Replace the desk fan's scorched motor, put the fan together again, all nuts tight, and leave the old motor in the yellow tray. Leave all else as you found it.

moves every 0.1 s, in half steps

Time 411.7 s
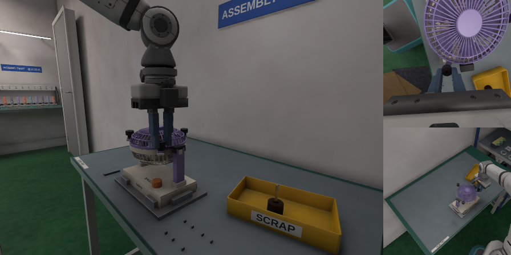C510 R484529350500600500585500552019e402433331

R494500498500624500500
R494500500500624500500
R495500502498624499500
R495500502498608499510
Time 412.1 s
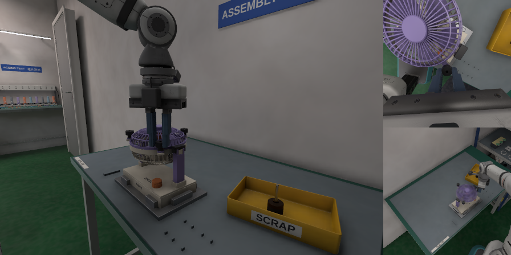C510 R482529350500600500594500466019e401433330

R500500500500526500507
R503500499500434500500
R504498500500386500500
R504500500500376500500
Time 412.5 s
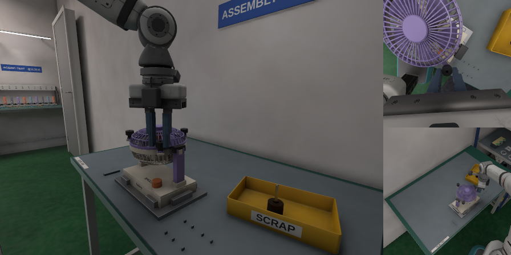C510 R483529350500600500599500488026e401433330

R506500500500376500500
R506500500500376500500
R506500502502376501500
R503500503502392501484
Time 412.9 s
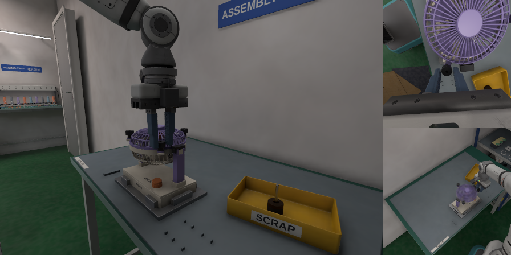C510 R484529351500600500571500570026e402433331

R500500500500474500500
R496500498498566499500
R495500496498614499500
R494500498500624500500
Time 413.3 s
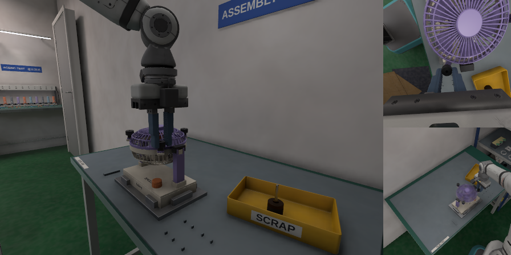C510 R484529350500600500585500552021e402433331

R494500500500624500500
R494498500498624499500
R495498502498624499500
R495500502498616499500
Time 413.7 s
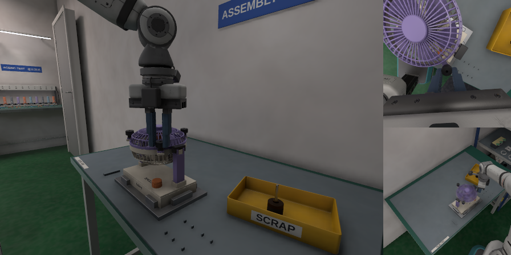C510 R482529350500600500594500466021e401433330

R497500501500576500500
hold
hold
R500500500500500500500
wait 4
R500500500500500500510
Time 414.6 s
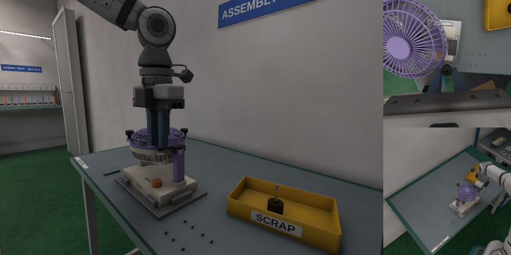C510 R482529351500600500578500437021e400433330

R502498501500494500505
R503498499500458500500
R505498498502418501500
R505500498502400501500
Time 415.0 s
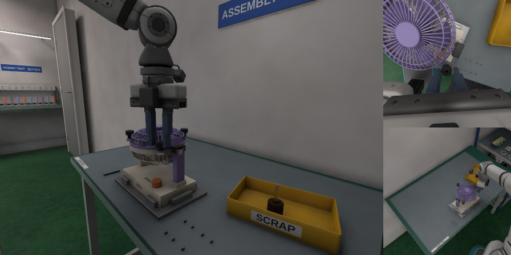C510 R483529350500600500596500471026e401433330

R504500500500396500500
R504500502500396500500
R504500502500402500484
R503502499500438500500
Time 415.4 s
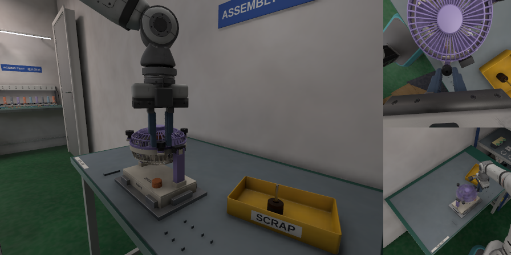C510 R483529350500600500592500540021e401433331

R503500499500476500500
hold
R500500500500502500500
R500500500500522500500
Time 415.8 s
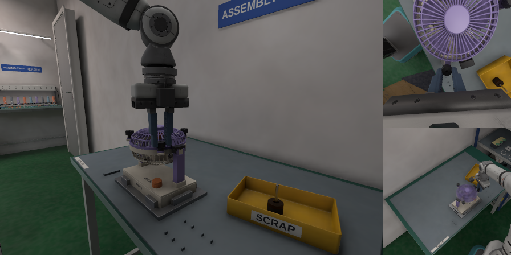C510 R484529350500600500590500543020e402433331

R498500499500542500500
R500500500500500500500
hold
hold
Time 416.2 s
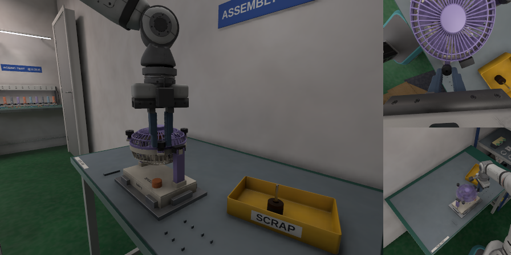C510 R484529350500600500592500539019e402433331

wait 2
R500500500500504500500
R499500502500524500500
R497502501500544500500
R497502501500538500500
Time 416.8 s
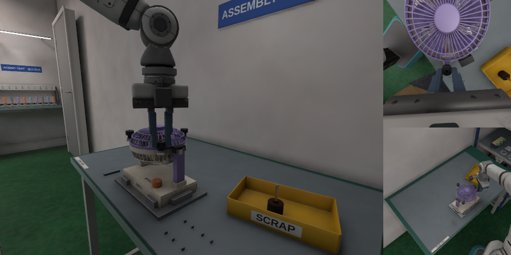C510 R483529350500600500597500526019e401433331

hold
hold
hold
R499502502500504500510
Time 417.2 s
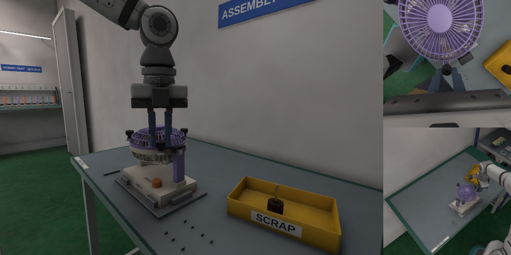C510 R483529350500600500598500519019e401433330

R499502502500504500507
R499500502500502500500
hold
hold
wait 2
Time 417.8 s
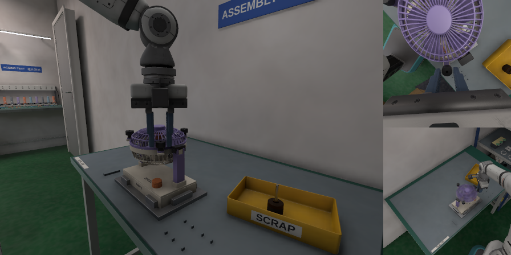C510 R483529351500600500598500518026e401433331

hold
R500470500500510500500
R499436502500526500500
R492398508500558500500
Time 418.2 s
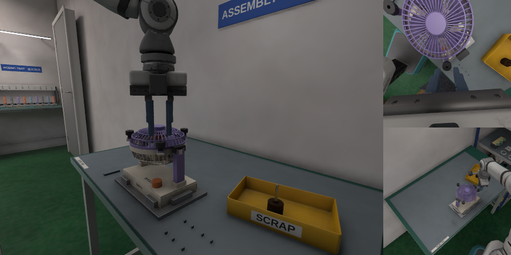C510 R483520351500600500600500505026e399432330

R483380521500584500540
R463384543500598500540
R445404559498598499540
R442440562500582500540
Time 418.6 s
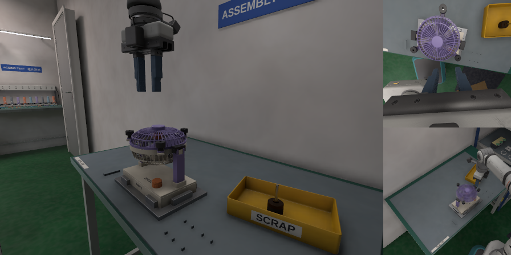C510 R474498360501600500581499441040e389429329

R451474551500560500540
R471494529499534502540
R489500511499512502537
hold
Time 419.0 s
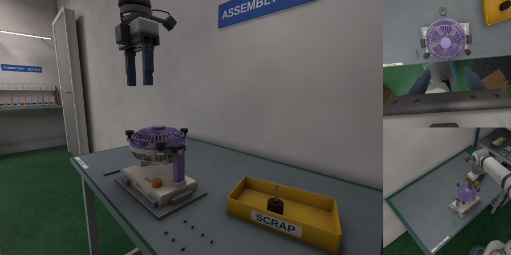C510 R469496365500600499567499426076e385429329

hold
hold
hold
hold
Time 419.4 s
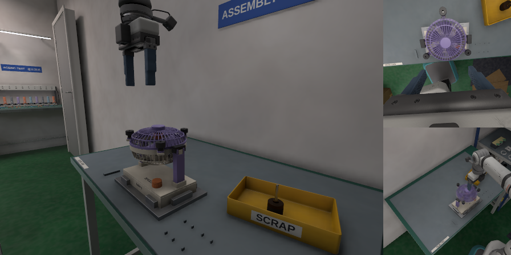C510 R469496365500600500567500426090e385429329

hold
hold
hold
hold
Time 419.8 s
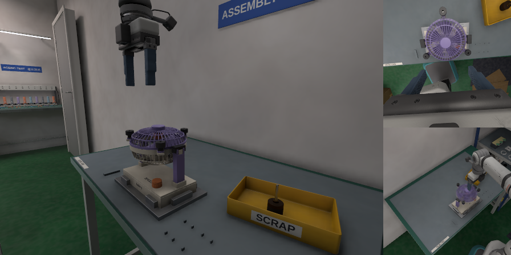C510 R469496365500600500567500426090e385429329

hold
hold
hold
hold
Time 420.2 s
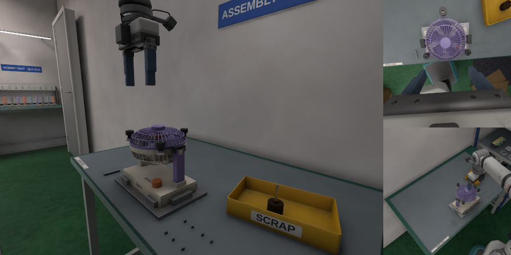C510 R469496365500600500567500426090e385429329

done
